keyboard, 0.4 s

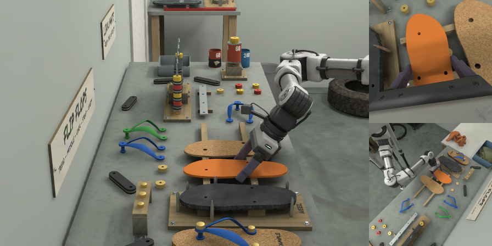R 144 678 1346, -59 81 2, 3 0 100, 96. Camera 711, 0 38 93, 100 0 0

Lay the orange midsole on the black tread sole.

> a2 r41 s43 x3
